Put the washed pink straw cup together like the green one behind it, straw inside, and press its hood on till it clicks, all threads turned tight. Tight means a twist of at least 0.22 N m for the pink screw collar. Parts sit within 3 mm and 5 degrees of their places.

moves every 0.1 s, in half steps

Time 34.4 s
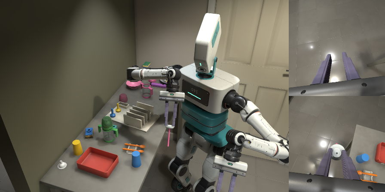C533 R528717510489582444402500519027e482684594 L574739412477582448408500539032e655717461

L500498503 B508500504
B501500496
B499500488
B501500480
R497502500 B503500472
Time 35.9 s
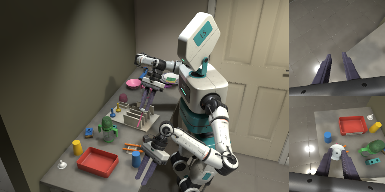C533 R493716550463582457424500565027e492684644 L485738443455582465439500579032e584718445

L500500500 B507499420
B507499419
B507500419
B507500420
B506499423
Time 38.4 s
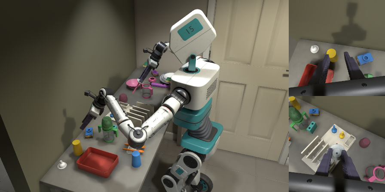C533 R490716632448585493497507600027e557685700 L406738541441581502503500600044e487713484

R510498553488528484500 L474516448500494506500e531460466
R513498559485534481500 L471522445501492507500e525512483
R516498577481546476500 L464540430500490508500e523570498
R517498590482554471500 L460558415497486508500
R520498593483558469500 L459564416498486510500
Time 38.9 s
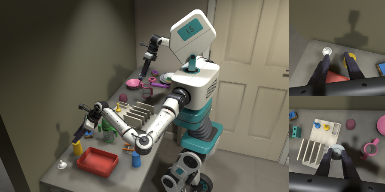C533 R494716652464593495537519591027e563685705 L397747523436577497495500600044e494720479

R520496593486560470500e532466511 L455564424498488510500
R520496593490560471500e536448507 L451568437498490507500
R521498594494562473500e532452503 L451562455498492504500
R521502594497562473500e521460497 L459550478
R519510589497556476500e514466495 L471532494500500503500
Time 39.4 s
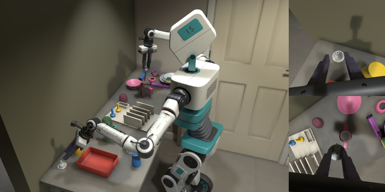C533 R500715680492600499588507547027e571675706 L384765508433574491487500599044e496727481

R515524576499544482500e510484499 L486514499
R510534556502528487500e504504504
R504540529503512494500e504514507 L500500503
R502534509
R500516500
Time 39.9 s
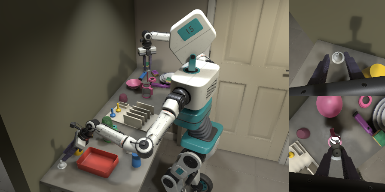C533 R503724690500600500595500530027e573675707 L383766508432573491487500599044e495728482

R500504500500500500500
hold
hold
R494520497
R489542494
R489556494
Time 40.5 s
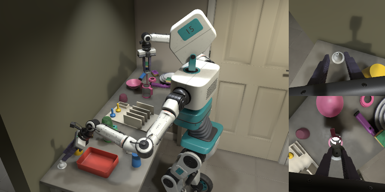C533 R501729689500600500595500530027e572678708 L383765508432573491487500599044e495728482

R493560498
R497560500
R499558499e504522507
R499552499e501514504
R500544500
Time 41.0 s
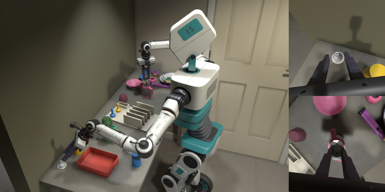C533 R500745689500600500595500530027e572684710 L383765508432573491487500599044e495728482

R500536500
R500530500
R500516500
hold
hold
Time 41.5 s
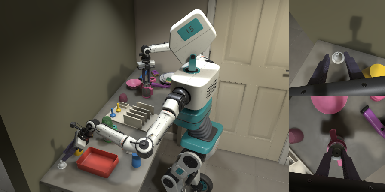C533 R500751689500600500595500530027e572687710 L383766508432573491487500599044e495728482

R500504500
R500508500
R501512499
R500512500
R500508500
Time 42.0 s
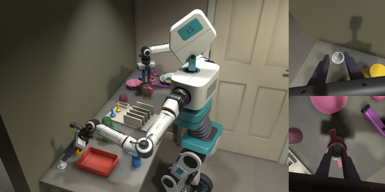C533 R500753689500600500595500530027e572688710 L383765508432573491487500599044e495728482

hold
hold
R501504501500500500515 L486514499
L473530497
L470532497
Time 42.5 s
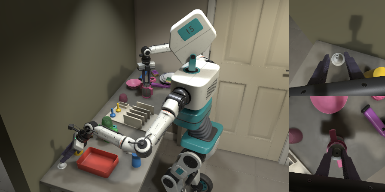C533 R500753689500600500595500530029e572688710 L379770508432573491487500599044e494728484

L473528497
L477524499
L482520498
L490510498
hold
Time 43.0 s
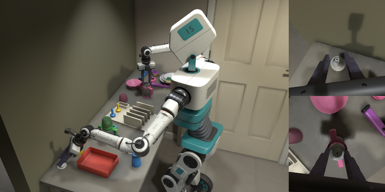C533 R500753689500600500595500530042e572688710 L374775507432573491487500599044e490731488

hold
L500500500500500500464
hold
hold
hold
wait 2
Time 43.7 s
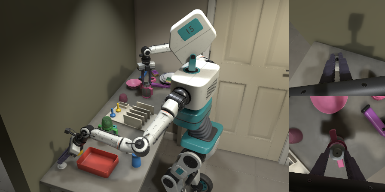C533 R500753689500600500595500530042e572688710 L374775507432573491487500599011e491731488

hold
hold
R501480501 L500472500
R501460507499502499540 L500442503
R504456529500512500540 L505418512e489474497
R512472554500524500540 L512408525499504499500e487474498
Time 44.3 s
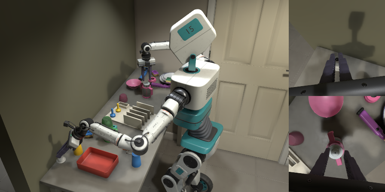C533 R501747691500600500596500527042e573686710 L375764508432573491487500599011e489727487

R515490579500538500540 L522414548499508496500
R518508591500548500533 L531428569499510496500
R520520596500554500500e531508513 L537452585500512494500
R520524596500556500500e525504510 L542472594499516493500
R518524594500556500500 L542484600498520491500
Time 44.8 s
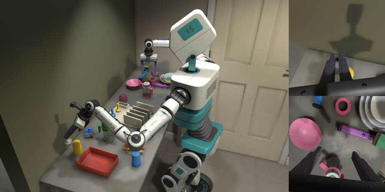C533 R506749718500600499597500476090e581687714 L385746530435576498500502600011e485723489

R517524593501554499500 L543490601498524491500
R518526594503554500500 L545490603499526493500
R520528593503554500500 L548492603500526492500
R518532591500552500500 L546490601500528492500e474514543
R514538587501548501500 L546490601499528493500e475516547
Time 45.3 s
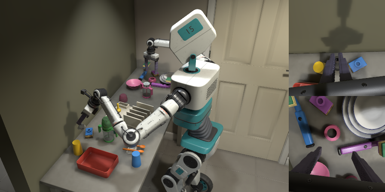C533 R511756741500600499576499435090e581692714 L397743556442580511522503597011e478726498

R514550571503538500500 L551492600500526494500e477514546
R510558553503524500500 L555490599500526494500e478510544
R504554529 L559490595500528494500e480498534
R500544508 L564490591502528496500e483490526
R499524499500500500500 L568490587502528496500e485494528
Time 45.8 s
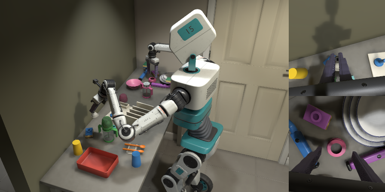C533 R514771753500600500561500421090e577698713 L415740585451583526549502587011e473727509

R499508499 L572490585503528497500e485488525
L577490581503528497500e486492526
L580490579503528497500e486496535
R500498500 L580490579503528497500e484490530
L581492577503528497500e486490535
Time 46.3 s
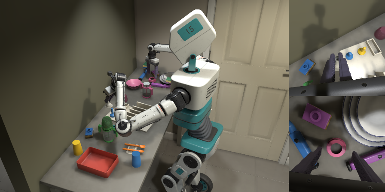C533 R514771753500600500561500421090e577699713 L434738605460583538568500573011e468725518

L581490577504528499500
L581490577506528500500
L581490577506528500500
L581490577506526500500
L580490579506526503500
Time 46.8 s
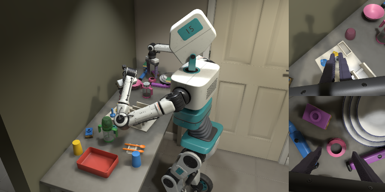C533 R514771753500600500561500421090e577699713 L459735628472581551586497551011e466725533

L580492579506528503500e500510568
L578494580507528502500
L577500581507526502500
L573502583508526503500
L571504584510524505500
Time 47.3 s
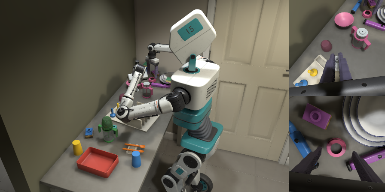C533 R514771753500600500561500421090e577699713 L479734648483578561595498530011e467727552

L570510585508520503500e521510570
L567512585506518503500e524512570
L563514584506514503500
L559514579506510503500
L548510562504508502500
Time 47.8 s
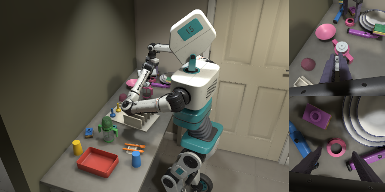C533 R514771753500600500561500421090e577699713 L499738673491574567599500514011e473728571

L533506543
L515504522
hold
hold
hold
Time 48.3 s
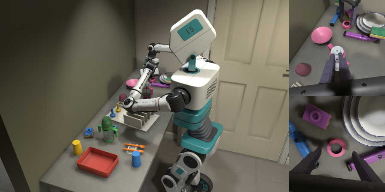C533 R514771753500600500561500421090e577699713 L502739677491573568599500513011e476728576

L500500500
hold
L498500510
L497502530
L495504545
L495506554
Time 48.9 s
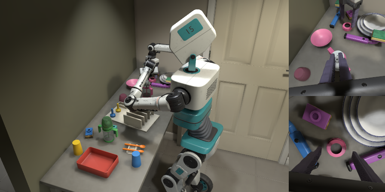C533 R514771753500600500561500421090e577699713 L501740685491574567599500513011e477727579

L494510546
L494514535
L498512521e511510509
hold
L500500500
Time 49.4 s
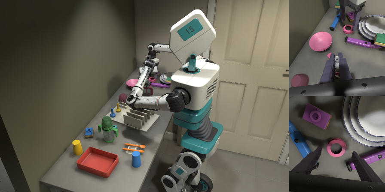C533 R514771753500600500561500421090e577699713 L500742691491573568599500513011e481727584

hold
hold
L500504500
L500508500
L499510501
L500510500
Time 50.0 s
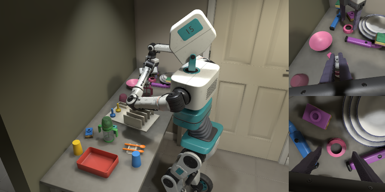C533 R514771753500600500561500421090e577699713 L500743691491573568599500513011e480727583

L500508500
hold
hold
hold
R500518503 L500500500500502500519
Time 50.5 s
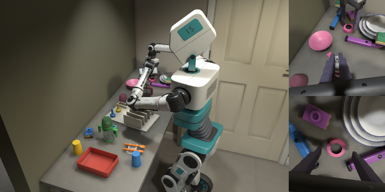C533 R514772753500600500561500421090e577699713 L500745692491573568599500513011e481728583

R500538506
R500542506
R500538503
R501532501
R500526500
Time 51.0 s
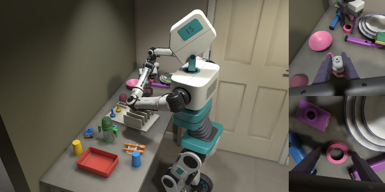C533 R514781754500600499561500421090e575704713 L500745692492573568599500512030e480728583

R500514500
R500506500
hold
hold
R500500500500500500470
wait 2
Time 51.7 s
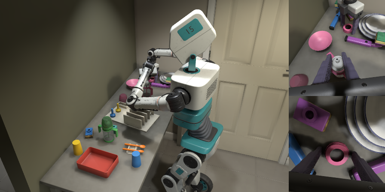C533 R514783754500600500561500421088e575705712 L500745692492573568599500512030e480728583

hold
hold
hold
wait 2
R500498500500500500490 L502480482
L504458466501498501540
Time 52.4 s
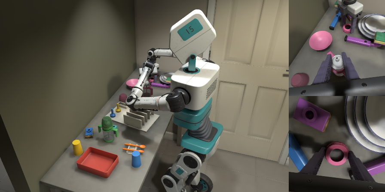C533 R514783754500600500561500421068e575705712 L500741689492573568599500512030e480727582

L503434468503496500540
L503416476503494500540
L501404483506490503540
L505404485508486506540e502454523
L518426475511482506540
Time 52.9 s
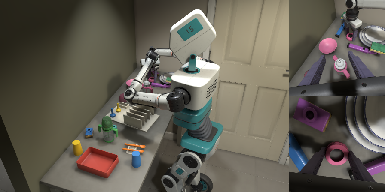C533 R514783754500600500561500421068e575705712 L501718682483568571598502522070e477717585

L534456466513480505526
L547500457513480505500
L552538453514482506500
L541568462514482506500
L527586476513482505500e515556492
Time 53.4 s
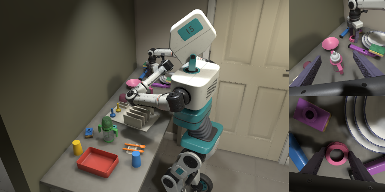C533 R514783754500600500561500421068e575705712 L512723672467558575592503538094e480721586

L512596489513482505500e515560487
L502598496513482505500e514558482
L496600501514484506500e515556478
L493598507514484506500
L490592509511488503500
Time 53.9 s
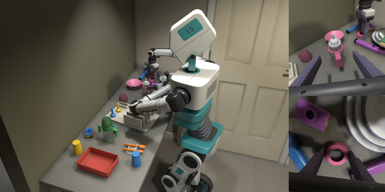C533 R514783754500600500561500421068e575705712 L513752672451545575584501554094e484736581

R500502500 L488584514507492502500
L483562520504496502500
L482536525
L488516516
L496504504
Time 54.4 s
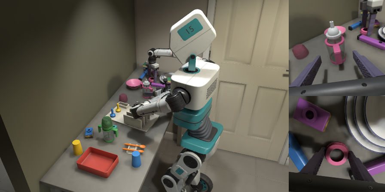C533 R514783754500600500561500421068e575705712 L509764676449542575582500557094e486742579

hold
hold
R500478500
R500456500e508472503
R500442500
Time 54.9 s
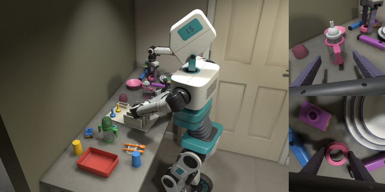C533 R514777754500600500561500421068e576702713 L509764676449542575583500556094e486741579

R500440500
R500450500
R500464500
R500482500
hold
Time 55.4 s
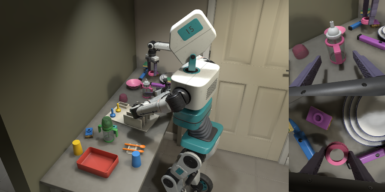C533 R514767754500600500561500421068e576697713 L509764676449542575583500556094e486741579

R500500500
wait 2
R500498503501498499500
R495492507504494499500
R487482515509488498500
R478468523516480496500
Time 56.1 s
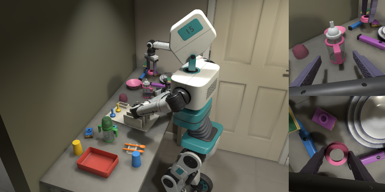C533 R512764757501600504566502425068e574696712 L509764676449542575583500556094e486742579

R465448530527466494500
R452426533537454493500e478456482
R451424526537454496500e495452488
R457434515533460500500
R463442507530462503500
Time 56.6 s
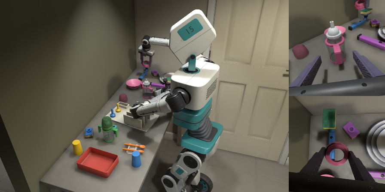C533 R500746763497594535590518460068e570686709 L509764676449542575583500556094e486741579

R465442500529462506500
R465440491529464508500
R464440484528462510500e545472511
R461438478528460513500e546472509
R462436470529458514500e552478509
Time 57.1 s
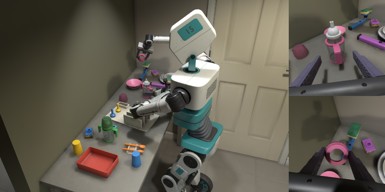C533 R491731760475581553595531498068e582678712 L509764676449542575583500556094e486741578

R464432460529456517500e556484511
R463428450527456521500e562490511
R465426437526454525500e566494510
R468424423524450527500e568500509
R474424410521448529500e569506507
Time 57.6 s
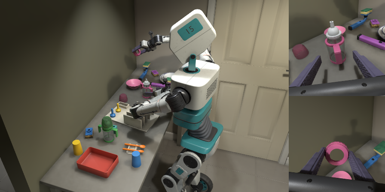C533 R481711745436556553577543547068e599676714 L509764676449542575583500556094e486741578

R481422396518448532500e566510504
R488426386516450532500e561512501
R497434381511454527500e552512501
R505444384506458524500e543510499
R510452396503464521500e536508497
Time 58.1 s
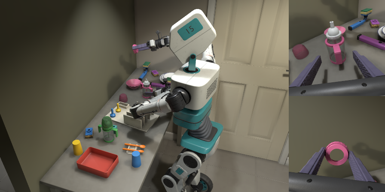C533 R479690711406527519531551580068e615678715 L509764676449542575583500556094e486741578

R512466416502472517500e527508497 L500500500500498500500
R510478437502480511500
R507486461501488507500
R504494483500494503500
hold
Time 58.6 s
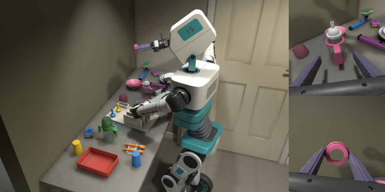C533 R481685698402518507515552584068e619680714 L509764676448542574582500557094e486742579

R500500500
R500500500
hold
R504514499496500496500 L500498492500508500500
R509536495492500488500 L501492480500518500500
R512550492485504478500 L495496486500518500500
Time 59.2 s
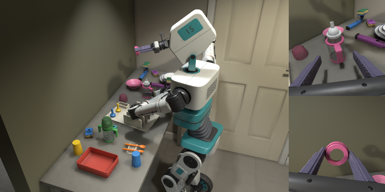C533 R482690698403525506519554582068e620680714 L509763674455542578587500550094e482740575

R515558489478508464500 L491504505
R517562489471510453500 L491506514500502500500
R520564490470514449500
R523564487471516448500e455450487 L499502501
R523560487473520446500
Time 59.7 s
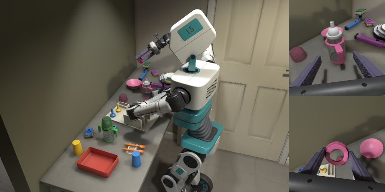C533 R488707695425566505554558561068e612671712 L508764675456542579588500548094e480739573

R523558487473522446500
R525560486476524446500
R526558487480526448500
R527556489484528447500e421470472
R527554491487530447500e415476469
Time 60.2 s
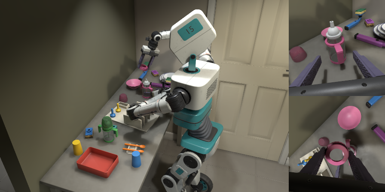C533 R495723691468595502590530533068e593661707 L508764675456542579588500548094e481739573

R526554490488530448500e412488469
R523552490492526456500
R520550492496520466500
R514548495500512479500
R509546498500506492500
